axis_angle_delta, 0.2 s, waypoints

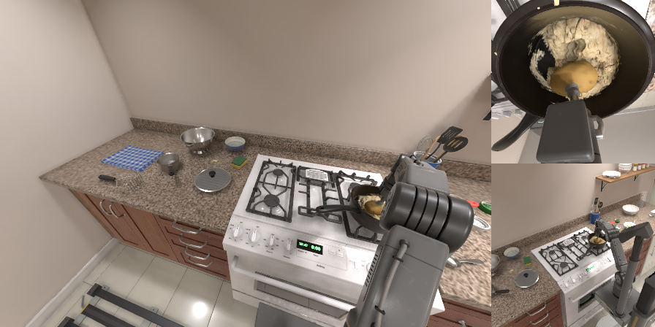R 603 -215 114, 0 0 -100, 1 -100 0, 0. Base. Camera 23 178 650, 76 24 -60, 30 -95 0

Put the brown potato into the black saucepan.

position: 0.0 0.0 -0.7; rotation: -0.97 0.25 0.00 0.1
base: 0.0 0.0 0.0
